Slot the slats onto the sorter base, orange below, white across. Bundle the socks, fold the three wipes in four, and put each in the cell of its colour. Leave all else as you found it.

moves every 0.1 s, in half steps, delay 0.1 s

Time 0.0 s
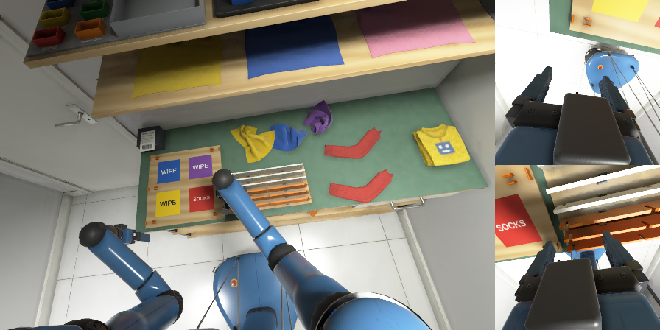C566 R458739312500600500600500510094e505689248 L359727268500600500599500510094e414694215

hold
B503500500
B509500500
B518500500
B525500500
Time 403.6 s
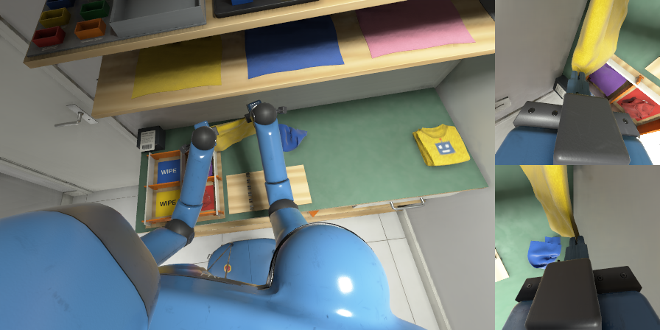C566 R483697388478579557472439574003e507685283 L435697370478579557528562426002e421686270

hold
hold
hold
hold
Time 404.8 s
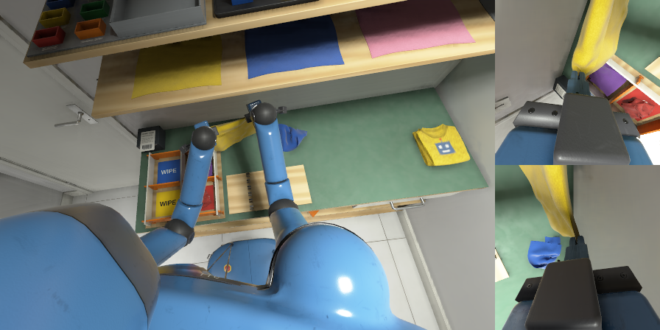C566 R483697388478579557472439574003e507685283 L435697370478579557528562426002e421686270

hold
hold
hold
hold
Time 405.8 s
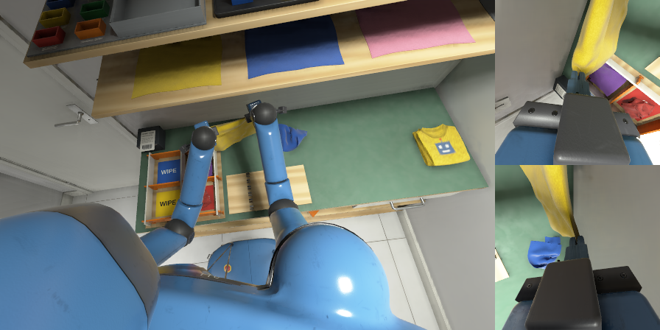C566 R483697388478579557472439574003e507685283 L435697370478579557528562426002e421686270

B500485500
B500479500
B500473500
B500468500
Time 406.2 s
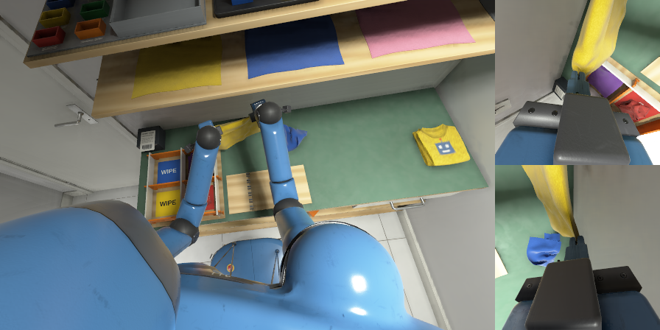C566 R492697389478579557472439574003e516685284 L444697371478579557528562426002e430686271

B500463500
B500458501
B500454501
B500450500
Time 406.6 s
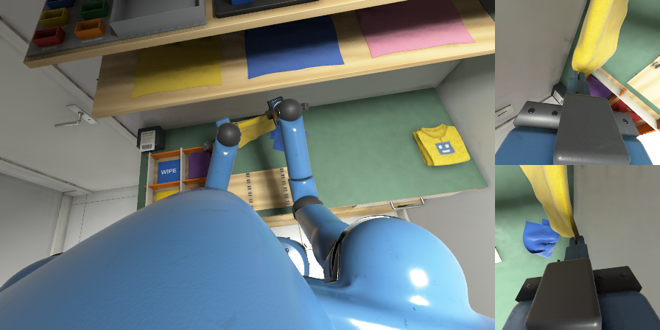C566 R509697391478579557471439574003e534685286 L462697372478579557528562426002e448686272

B500446500
B500444500
B500442500
B500440501
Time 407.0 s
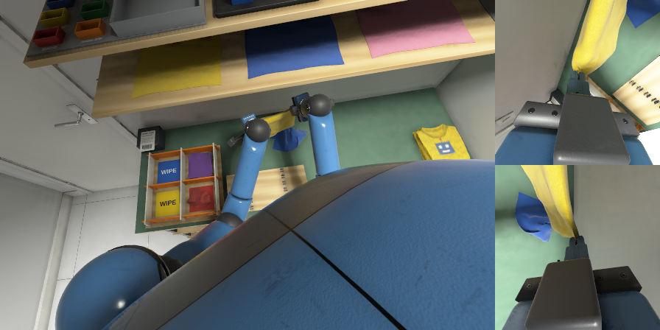C566 R531697393478579557472439574003e559685288 L484697374478579557528562426002e473686275

B500439501
B500438500
B500438500
B500440500
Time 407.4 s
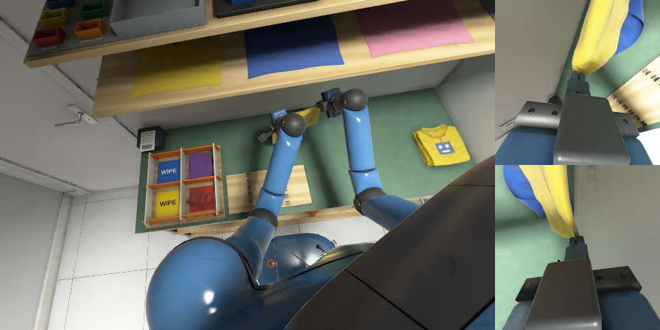C566 R558697395478579557471439574003e586685291 L510697377478579557528562426002e500686277

B500441500
B500443501
B500446501
B500449500
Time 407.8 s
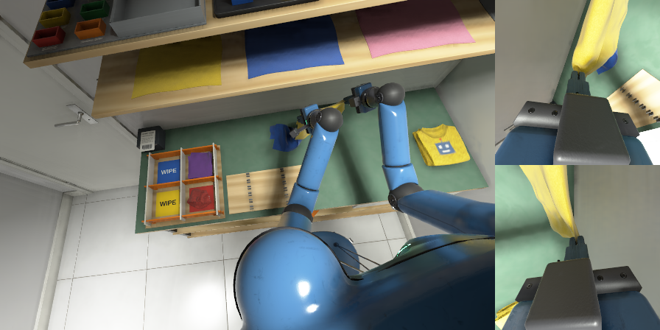C566 R584697398478579557471439574003e611685294 L536697379477579557528562426002e525686280

B500452500
B500456500
B500461500
B500466500
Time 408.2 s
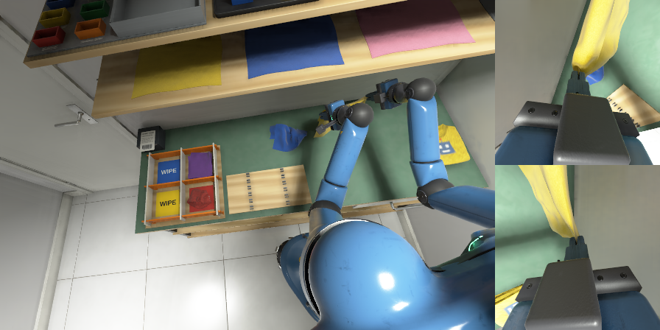C566 R605697400478579557471439574003e631685296 L557697382477579557528562426002e545686282

B500472500
B500477501
B500483501
B500489500
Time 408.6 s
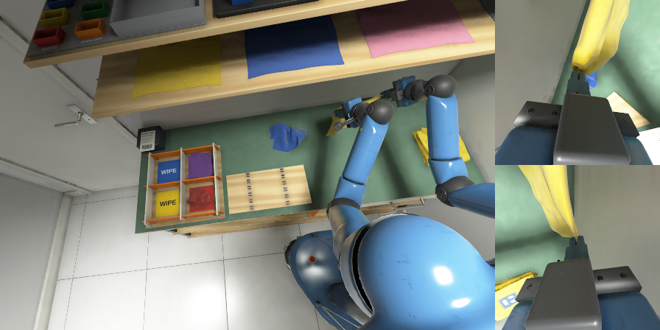C566 R617697401478579557471439574003e641685297 L569697383477579557528562427002e555686283

hold
hold
hold
hold
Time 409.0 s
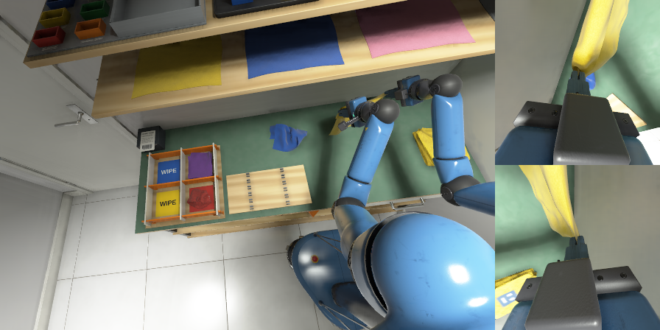C566 R617697401478579557471439574003e642685297 L570697383477579557528562426002e557686283

hold
hold
hold
hold
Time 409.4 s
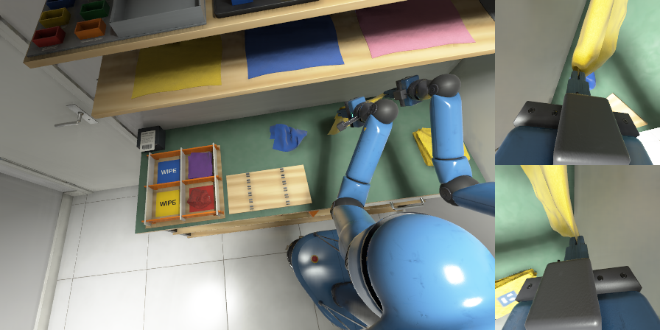C566 R618697401478579557471439574003e642685297 L570697383477579557528562426002e557686283

hold
hold
hold
hold
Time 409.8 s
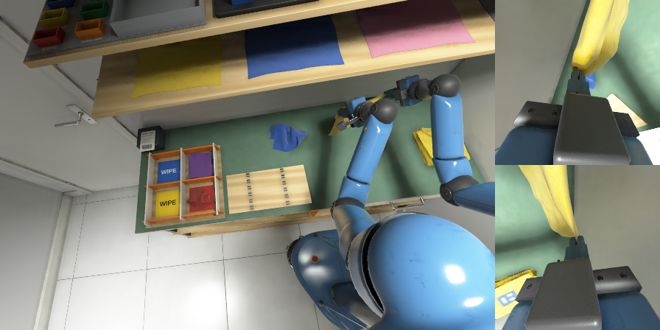C566 R617697401478579557471439574003e642685297 L570697383477579557528562426002e556686283

hold
hold
hold
R499506504 L497508504
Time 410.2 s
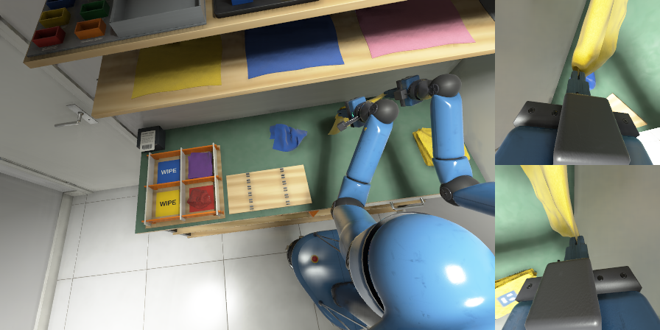C566 R618697401478579557471439574003e642685297 L570697383477579557528562426002e557686283

R499516508 L497516508
R498526512498502500500 L498526514498500500500
R498536516 L497536518496502497500
R500544516498502498500 L498546516496502497500
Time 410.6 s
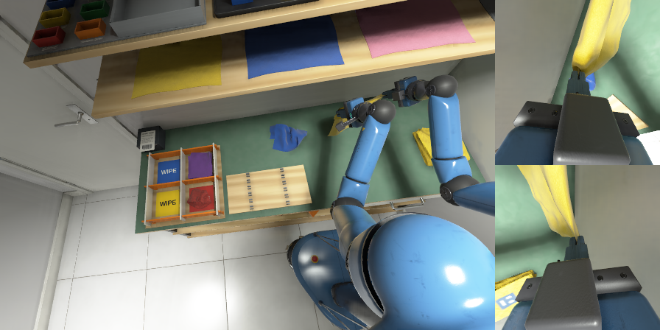C566 R617701403478580556472440574003e642685298 L569701385478580556528561426002e556685284

R503550509496502497500 L499552508496502497500
R508550489492500497500 L505550491494502497500
R512548472490500497500 L510546473492500497500
R516544462490500497500 L514542462490500497500
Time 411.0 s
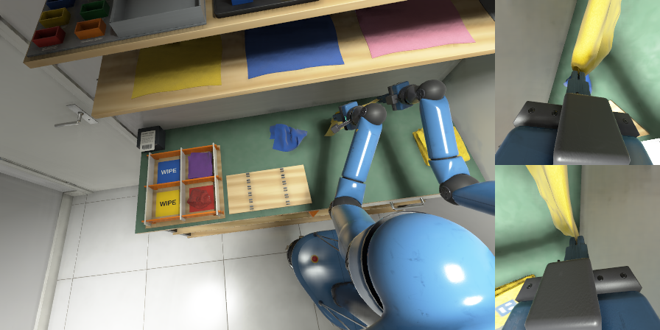C566 R618712404480583553471444577003e643686296 L570713385480582553529557423002e555687281

R517540456490500497500 L517538456490500497500
R517536456490500497500 L517538454490500497500
R515538456488500496500 L515538456488500496500
R515538454486500496500 L515538456487500494500
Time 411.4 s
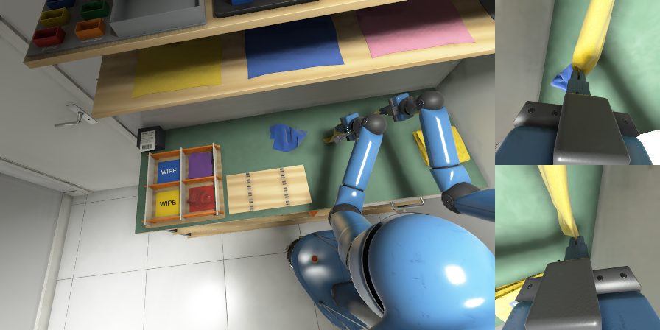C566 R622721394483587547469450581003e644689289 L573721376482587547531550419002e554689276

R515536452486502496500 L515536454485500494500
R515536452485502494500 L515536452484500496500
R515536452485500494500 L516536450485500494500
R515536452485500494500 L516536450485500494500
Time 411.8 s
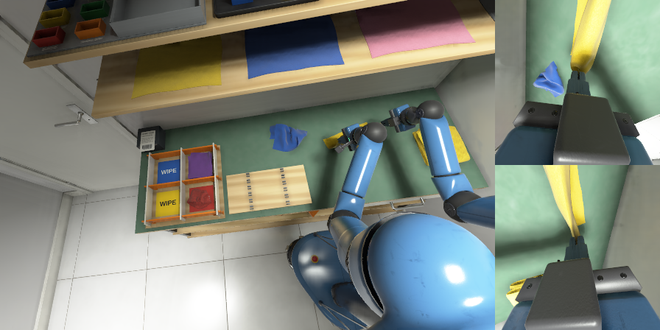C566 R625730384487592537468460586003e645691283 L577730365486592537532540414002e553691271

R515534452485500494500 L515534452485500494500
R516534450484500496500 L515534452484500496500
R515534452484500496500 L515536452484502496500
R515536452485500494500 L515536452485500494500
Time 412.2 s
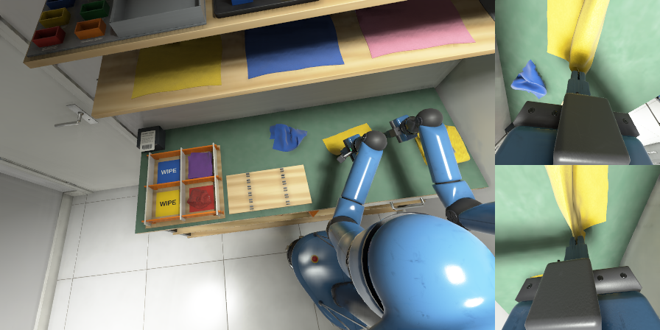C566 R629739371491596525466473590003e646692278 L581739353490596525534527410002e552692267

R515534452485500494500 L516534450485500494500
R516532450485500494500 L518532450485500494500
R518530450485500494500 L518530450485500494500
R518528446484500496500 L516526448485500494500
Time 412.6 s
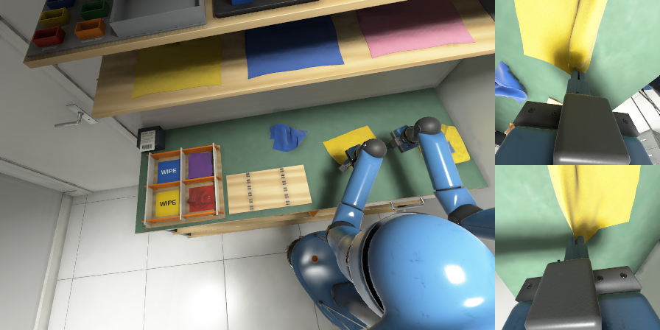C566 R633746360495599514465485593003e647693273 L584746342495599514535515407002e551693263

R518524446484500496500 L518524446485500494500
R517520452485500494500 L520520450484500496500
R516516458487500494500 L516516458486500496500
R513512468490500497500 L511510469490500497500
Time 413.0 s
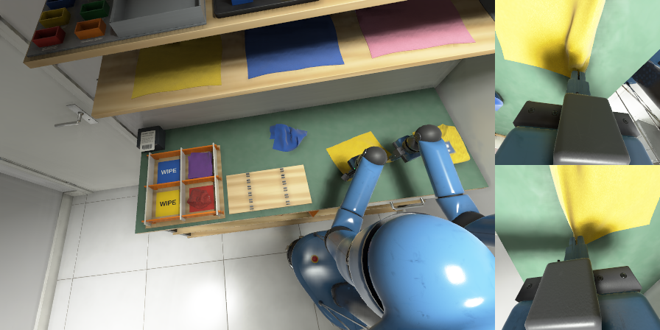C566 R636750351499600504465496594003e647694269 L588750332498600504535505407002e550693260

R507508479492500499500 L507508479492500497500
R504504488 L504504488
hold
hold
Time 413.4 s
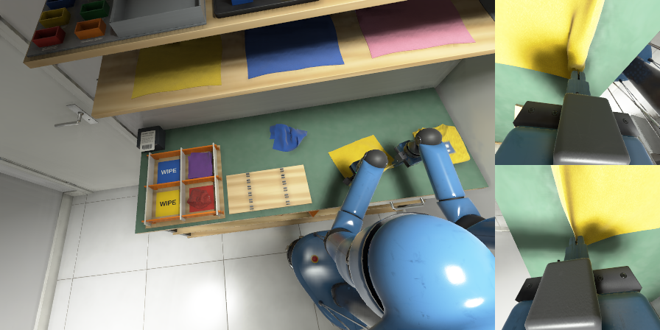C566 R638752347500600500465500594003e648694267 L589752329500600500535500406002e549693259

hold
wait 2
L500502500
R497510504 L500510502
R497520506 L499520506
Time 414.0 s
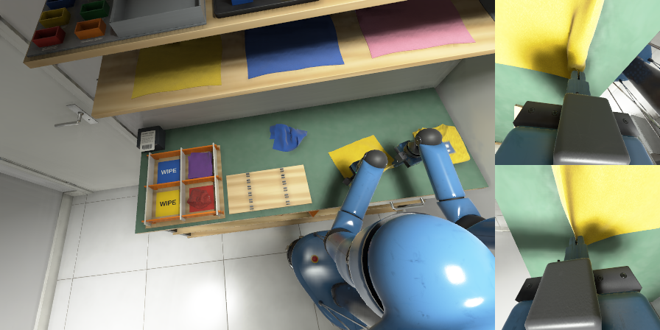C566 R638754347500600500465500594003e648694268 L589753329500600500535500406002e550693260

R497522510 L496522512
R496520514 L494520515
R494520513 L494520513
R494520511 L496520512
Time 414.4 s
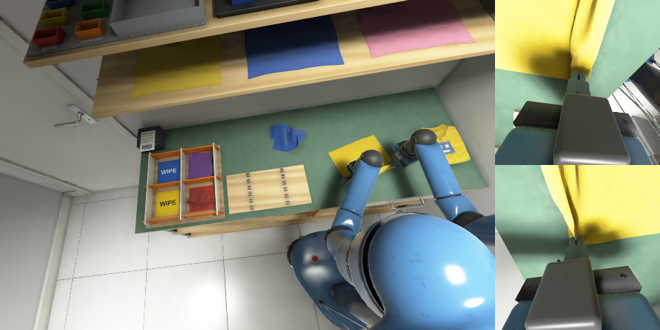C566 R637757350500600500465500594003e647694271 L588758332500600500535500406002e550693262

R497516504 L497514504
R501512496 L500504502
L500500500
hold
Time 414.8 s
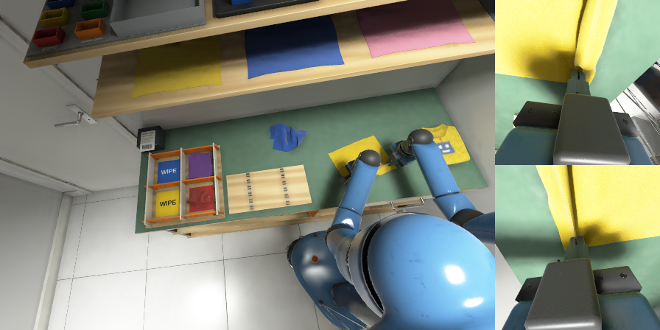C566 R637759351500600500465500594003e647694272 L588759332500600500535500406002e550693262

hold
R500502498
L500502500
R500502500
R500502498500500498511 L500502498500500500512
R503502492 L503502492
R506502485500500500519 L504502484500500500520
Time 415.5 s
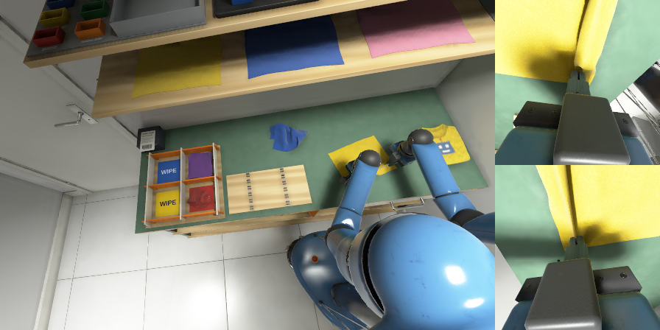C566 R637759350501600500465500594003e647694271 L588759332500600500535500406002e550693262

R507500481 L505502479
R507500479500500500526 L508502477500500500527
R507500481 L509500481
R507498481500500500508 L507500481500500500507
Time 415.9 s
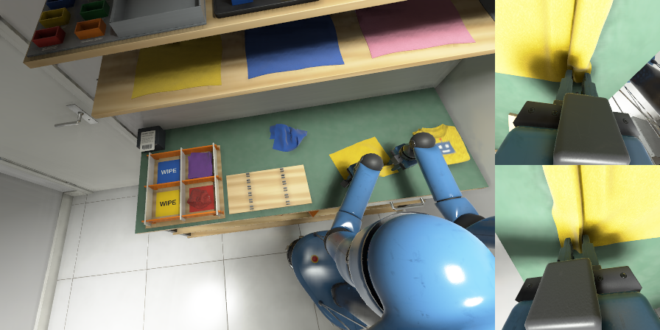C566 R638760345500600500465500594029e648694266 L590760327500600501535501406029e549694259

R507498481 L507500481
R507500483 L507500483
R503502490 L504500488
L501502496
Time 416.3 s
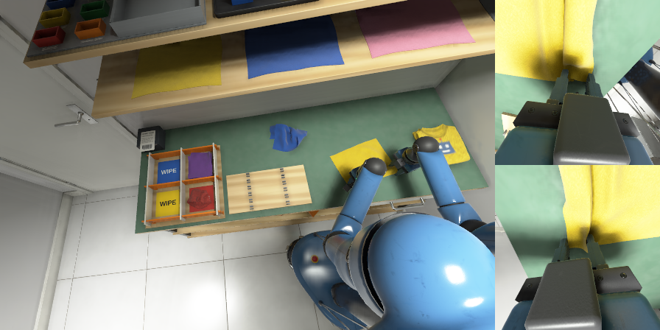C566 R640760342500600500465500594036e648695263 L591760324500600501535501406036e548694256

R500502500
hold
hold
hold
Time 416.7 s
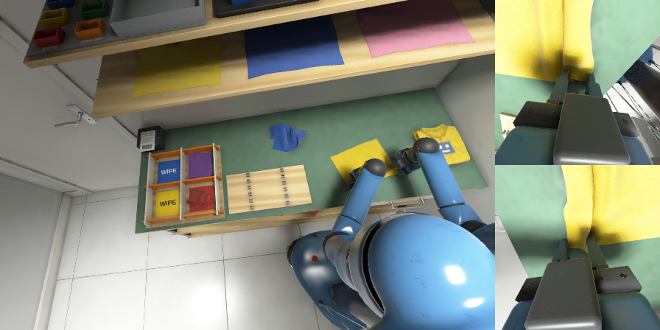C566 R640760342500600500465500594036e648695263 L591760324500600501535501406036e548694256

R497468510500500500506 L497468510498500500506
R492440523500500500511 L490440523498500500511
R483448548 L483448548
R475468569500500500516 L477470569500500500508
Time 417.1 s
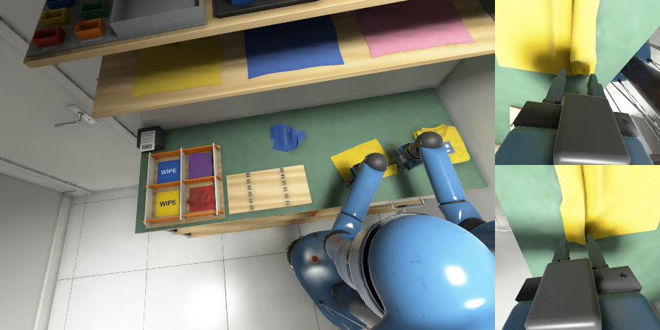C566 R637750350500600500465500594046e648694268 L588750331500600500535500406052e550693260

R472476579 L474478579
R475480573 L473478575
R485486544 L483486544
hold
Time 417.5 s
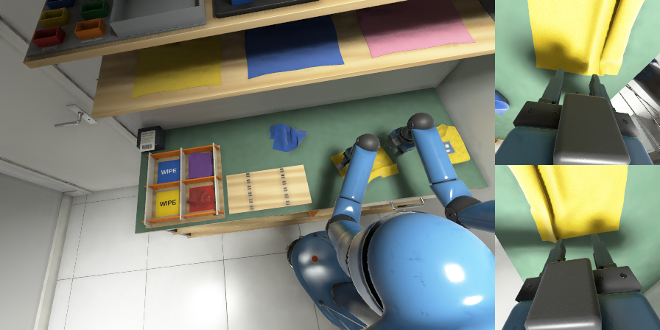C566 R633747363500600500465501594052e645691283 L584747344500600499535499406052e552691271

R499498496
L501498496
hold
hold
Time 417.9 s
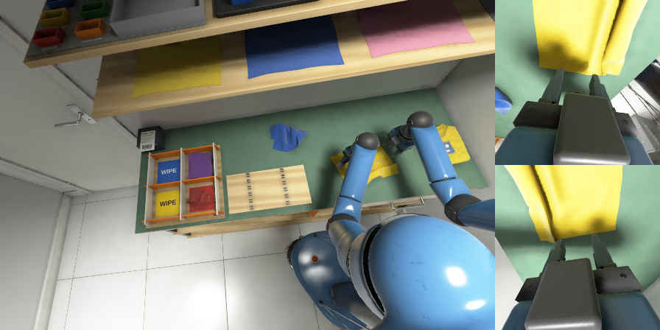C566 R632747362500600500465500594052e645691283 L584747343500600500535500406052e552691270

hold
hold
R506512485498500500482 L506514487498498500482
R513526470496502499463 L514528474498494500463
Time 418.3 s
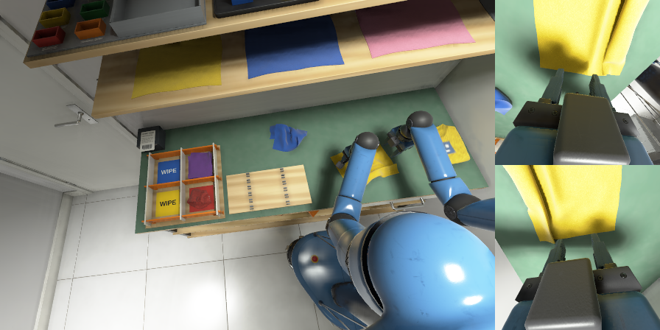C566 R633749360500600499465501594052e645691282 L585749342500600499536499407052e552691270

R514534464496504499500 L515534470496492497500
R513534468496504497466 L514534474496494497500
R510540477 L509538481
R504540486 L504538488
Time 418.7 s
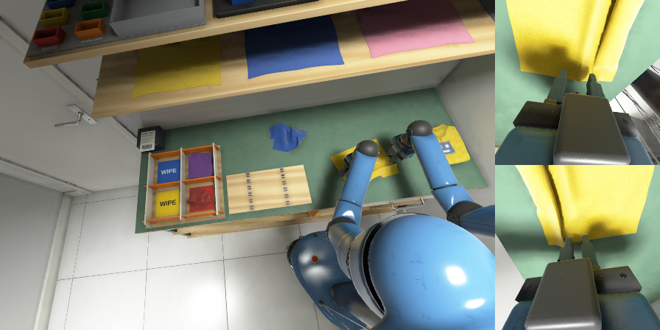C566 R636756354501600497467504594014e646692277 L587756337501600497540497408027e552692267

R501526494 L501524494
L500508498
hold
hold
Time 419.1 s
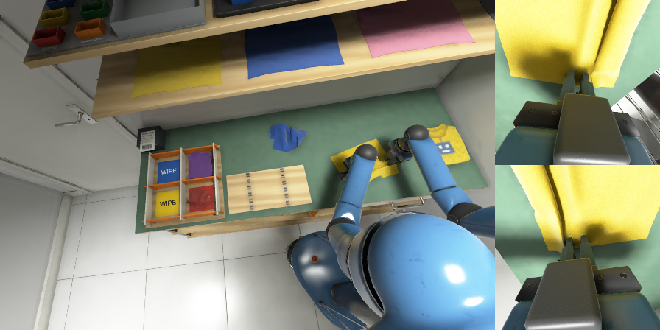C566 R636759353502600497467504594014e646693276 L587760336501600497540497408015e552692267

hold
hold
R500502500 L500502500
R500504498 L500504500
R500504498 L500504500
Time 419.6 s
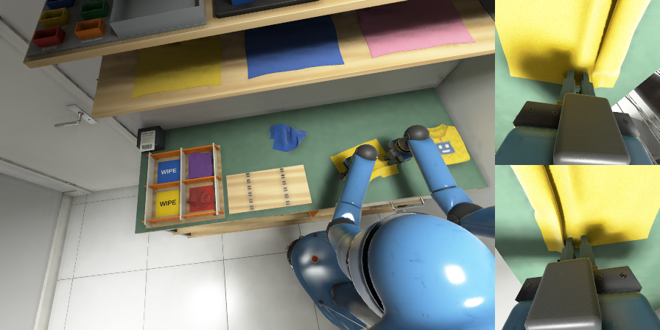C566 R636760353502600497467504594014e646693276 L587760337501600497540497408015e552692267

R500506500 L500504500
R500506500
R500506498500500500510 L500504498500500500509
R503504494 L501504496
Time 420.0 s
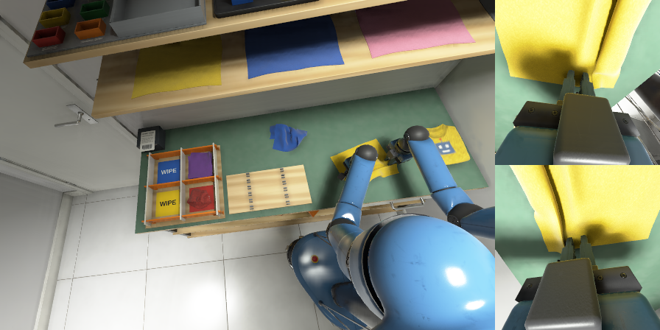C566 R636760353502600498467503595015e646693276 L587760336501600498540497408016e552692267

R503504490498500500519 L503506490498500500519
R504504488 L504506488
R504504488500500500523 L503504490500500500510
R503504490 L504504488
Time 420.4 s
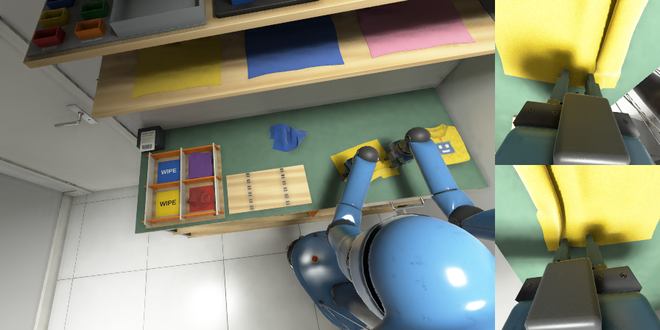C566 R637760351501600498467503595044e647693274 L588760334501600498540498408044e552692265

R503504492498500500510 L503506490498500500510
R504504488498500500500 L504504488
R503506490500500500510 L504504488498500500510
R504506486 L504506486
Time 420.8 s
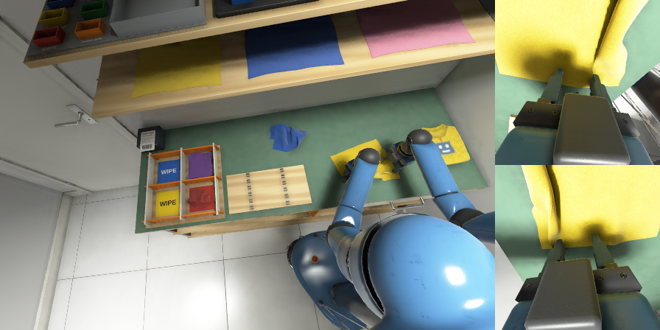C566 R637760349501600498467502594063e647694271 L589760332501600497540497408063e551693264

R504506488498500500509 L504506488498500500509
R504506486 L504504486
R504506488498500500510 L503506490498500498510
R506506487 L504506488
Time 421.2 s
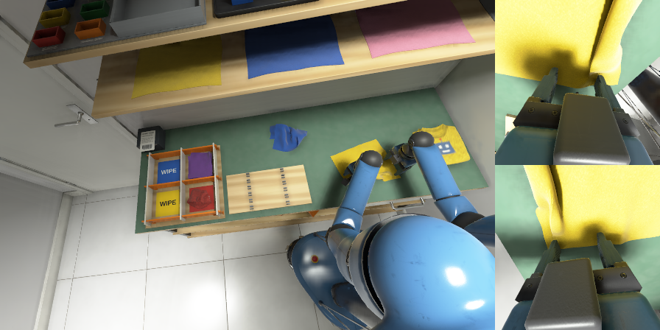C566 R638760346501600498467502595082e647694269 L590760330501600498540497408082e551693262

R504506488498500500510 L504506488498500500510
R504506486 L504504486
R503506490 L503506490
L503506492
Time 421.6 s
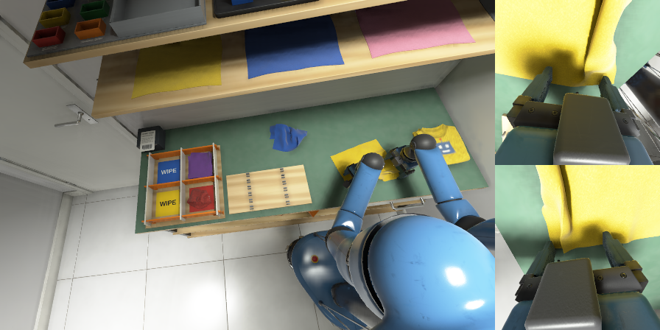C566 R639760345501600499467501595093e648694267 L591760328501600498540498408093e550693261

R503506492
R503506492496500499497
R501506494496500499509
hold
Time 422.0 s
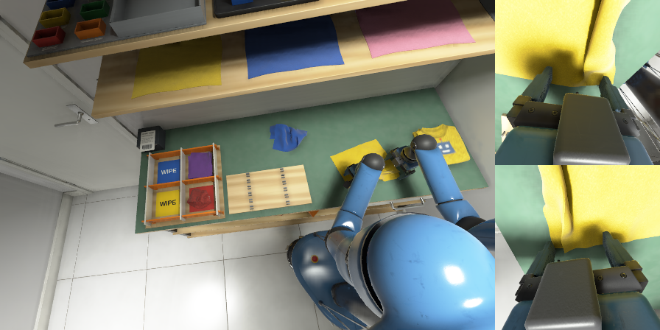C566 R639760345501600499467501595093e648694266 L591760328501600498540498408093e550693261

hold
hold
hold
hold
